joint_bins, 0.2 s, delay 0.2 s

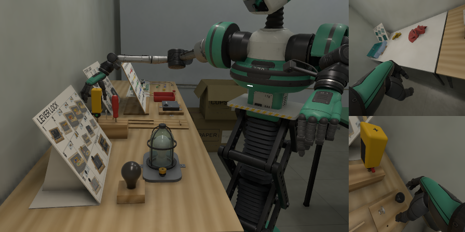R joints -38 65 54 66 87 -58 -31, 299 -754 139, -1 0 -100, 96 -29 -1, 84, tips 15 -3 125, 22 98 126, 5 95 126, -12 57 108, -25 65 108. L joints 57 75 -51 127 57 -74 50, 459 258 240, 0 0 -100, -100 0 0, 15, tips 15 -26 125, 15 -68 126, 6 -43 74, -10 -40 66, -21 -39 59. Torso joints 309. Base. Camera 1096 363 488, -76 -58 -31, -62 79 4

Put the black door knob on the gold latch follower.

128 128 128 128 128 128 128 255 128 128 128 128 128 128 128 129 129 129 129 127 128 128 127 128 128 128 128 128 128 128 41 128 128 128 128 128 128 128 128 128 128 128 128 128 128 128 128 128 128 128
